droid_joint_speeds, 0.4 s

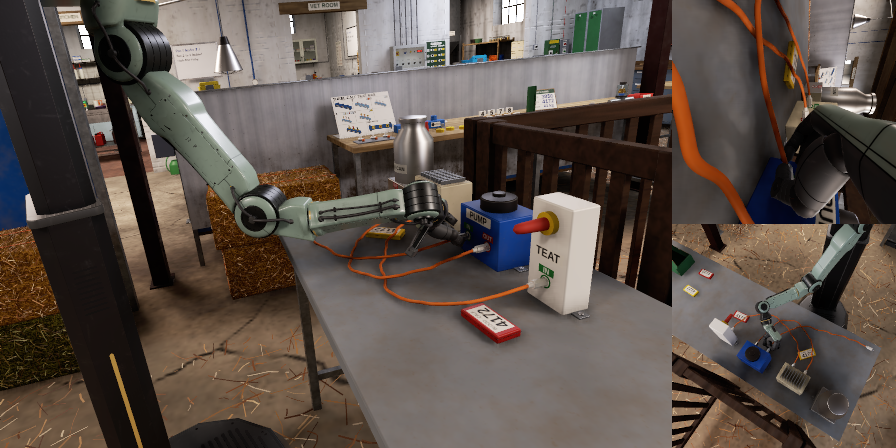R joints 46 28 71 57 -82 -138, 660 -334 44, 73 -21 -65, 27 96 0, 0, tips 23 43 129, 25 67 131, 7 52 89, -14 49 80. Torso joints 680. Base. Camera -130 -1016 482, 51 79 -34, 82 -57 -9

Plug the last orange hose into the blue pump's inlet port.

[-0.04, 0.13, -0.20, 0.00, 0.07, -0.03, 1.00, 0.002, 0.014, -0.010, 0.005, -0.024, -0.008, 0.003, 0.000, -0.010, 0.000, 0.000, -0.011, 0.000, -0.001, 0.000, -0.002]
